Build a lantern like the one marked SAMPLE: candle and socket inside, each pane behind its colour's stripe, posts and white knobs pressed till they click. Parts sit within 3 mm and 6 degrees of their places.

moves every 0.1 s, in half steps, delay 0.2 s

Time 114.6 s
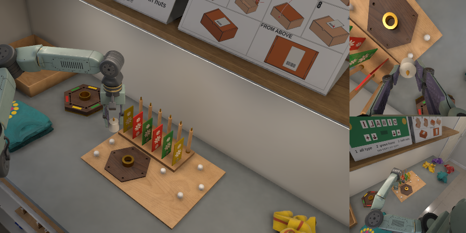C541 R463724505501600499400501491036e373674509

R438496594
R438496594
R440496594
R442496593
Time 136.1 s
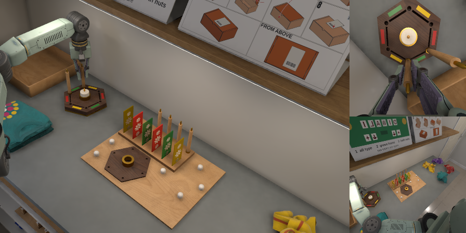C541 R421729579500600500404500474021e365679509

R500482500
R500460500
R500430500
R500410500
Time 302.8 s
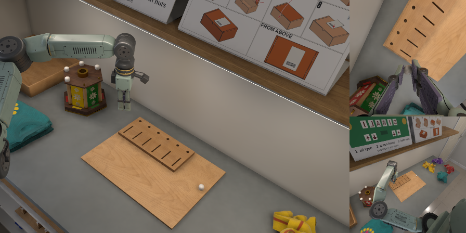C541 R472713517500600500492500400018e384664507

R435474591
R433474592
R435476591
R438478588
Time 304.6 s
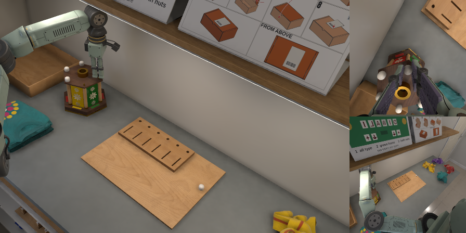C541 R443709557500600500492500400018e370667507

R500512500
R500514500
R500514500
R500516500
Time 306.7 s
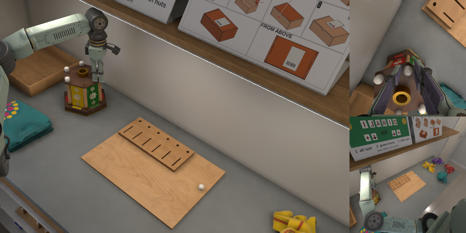C541 R443713557500600500492500400030e370669507

R507456491
R519460481500502500506
R539480461
R558504441500500500500
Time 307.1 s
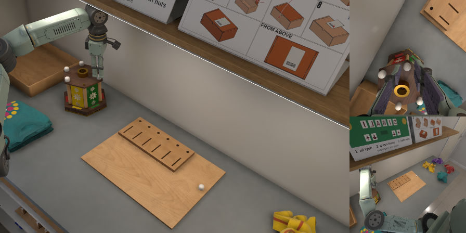C541 R444706556500600500492500400030e371666507

R569522427
R578526419
R579530417
R578528419
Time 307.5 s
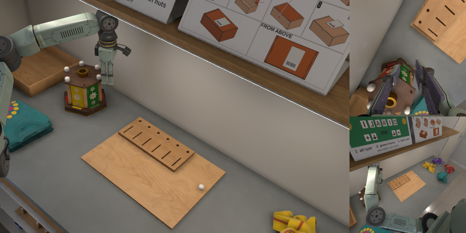C541 R457707543500600501492501400036e375664507

R578530419
R578530419
R577530418
R577528418
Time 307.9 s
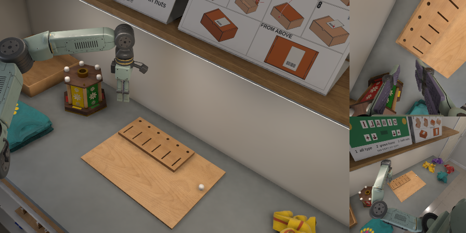C541 R474713526500600501492501400036e385665507

R579528417
R578528419
R578528419
R578528419
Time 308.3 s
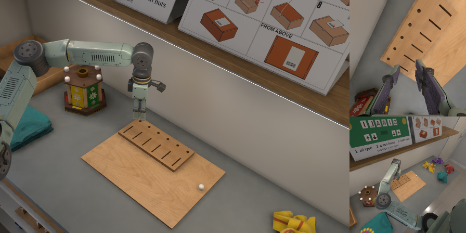C541 R490719508499600500492500400036e399666507

R579530417
R578530419
R579528417
R579528419
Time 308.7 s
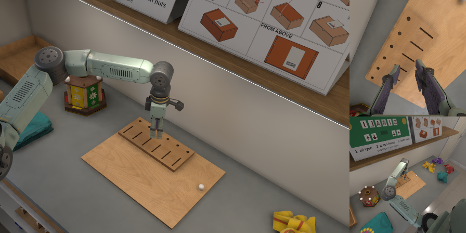C541 R507725491499600500492500400036e415668503

R579530417
R579530417
R579528417
R578528419
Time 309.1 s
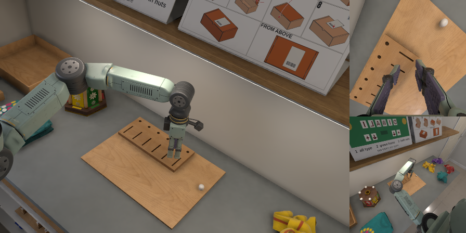C541 R523731474499600500492500400036e433672495

R578528421
R573526423
R556520442
R537514461
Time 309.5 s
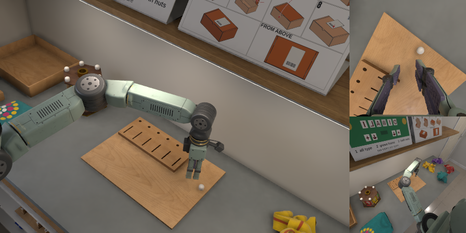C541 R540737457499600500492500400036e451677481

R519506483
hold
hold
hold
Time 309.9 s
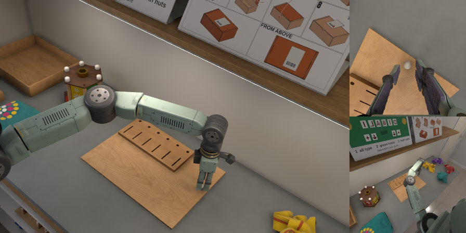C541 R547740450500600500492500400036e459680471

R500514500
R500528500
R500534500
R500530500
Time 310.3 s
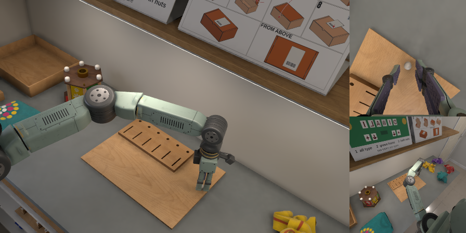C541 R547742450500600500492500400036e459680472

R498520501
hold
R500500500
R502498499500500500472
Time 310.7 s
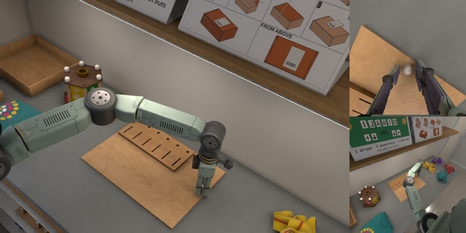C541 R547747450500600500492500400036e459683472

hold
R500500500
hold
hold
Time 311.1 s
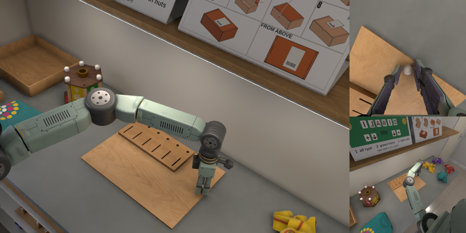C541 R547747450500600500492500400027e459683472

hold
hold
hold
R500496500
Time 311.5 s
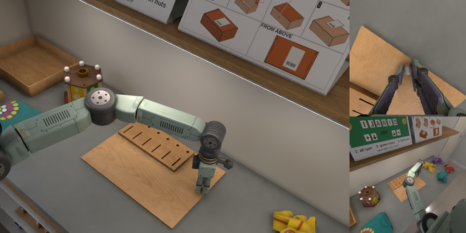C541 R547747450500600500492500400018e459683472

R500482500
R497466503
R484448514
R465440527
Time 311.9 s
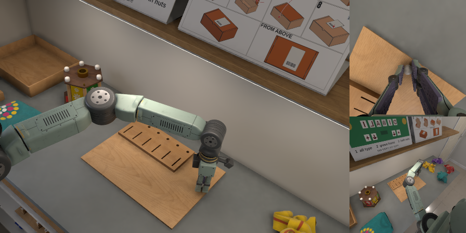C541 R547744450500600500492500400018e459682472

R446446545
R428458560
R420470567
R414474569
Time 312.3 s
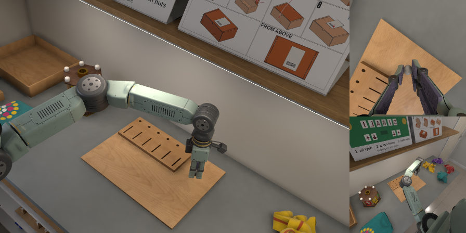C541 R538733457501600501492501400018e453675479

R414476569
R414478569
R415478571
R417476570
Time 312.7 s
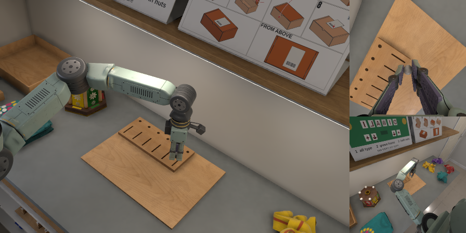C541 R520727471501600501492501400018e435670493

R415476571
R413476571
R415478571
R417476570e413500523
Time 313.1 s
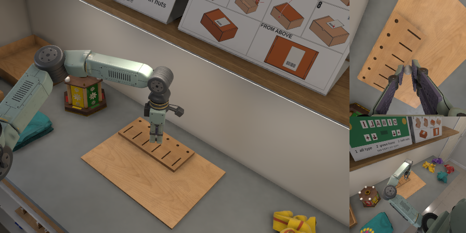C541 R502722486501600500492500400018e416667502

R418476567
R417478570
R415478571
R416478568
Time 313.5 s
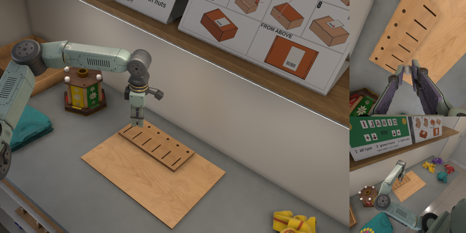C541 R484717500500600500492500400018e397666507

R415476571
R416476568
R418476567
R417476570
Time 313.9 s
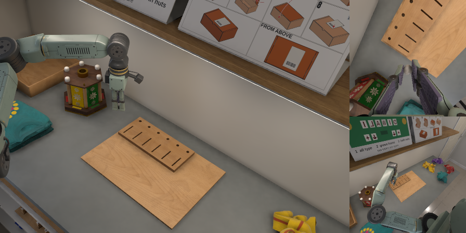C541 R466712515501600500492500400018e379665507

R418478569
R415478571
R418476567
R419478565
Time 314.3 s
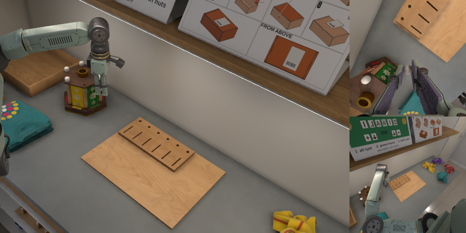C541 R449707529500600500492500400018e365665505

R433492556
R448508544
R471522525
R487530511
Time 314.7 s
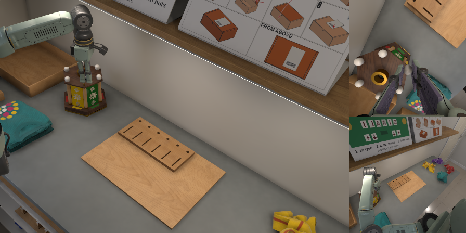C541 R433704542500600500492500400018e356666503

R497522503500500500500
hold
hold
hold
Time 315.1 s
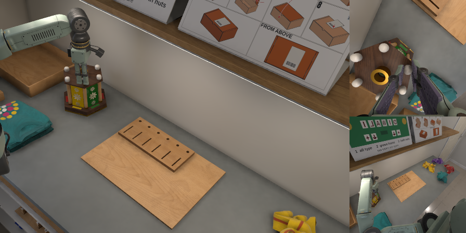C541 R430709544500600500492500400018e353669503

R502504499
R503508501
R503512501
R500512500
R500512500
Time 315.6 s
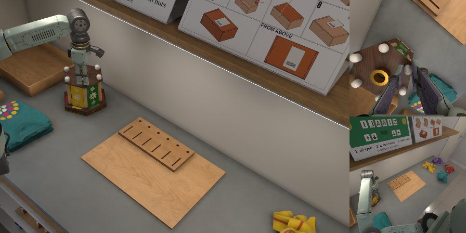C541 R430710544500600500492500400018e353669503

R500514500
R500516500
R502516499
R502518499
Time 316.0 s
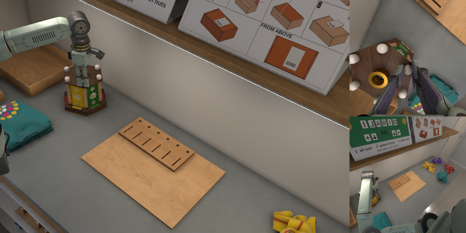C541 R430712545500600500492500400018e352670503

R502520499
hold
R503518501
hold
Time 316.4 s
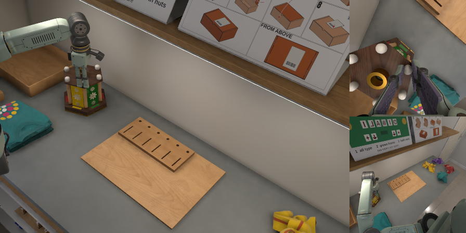C541 R430713544500600500492501400018e352670503

hold
R503510501
R503504501500500500512
R503502501
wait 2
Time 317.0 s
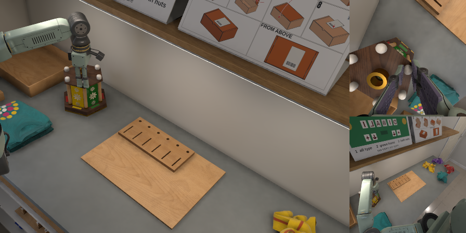C541 R430713544500600500492500400018e352670503

hold
hold
R500496500
R500484500
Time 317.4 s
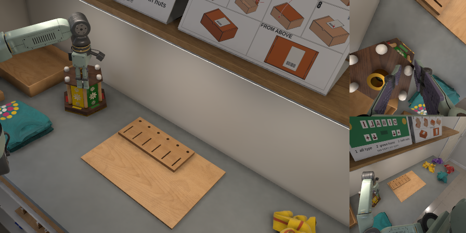C541 R430713545500600500492500400030e352670503

R499470498
R495452493
R490442484500500500540
R478444468
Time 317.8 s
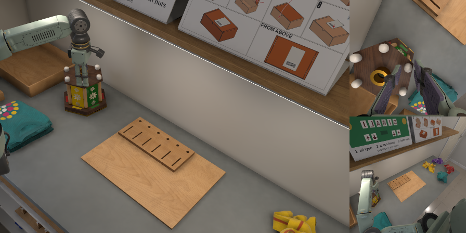C541 R430709544500600500492500400030e353669503

R467460448
R454474431
R449488421
R447496417
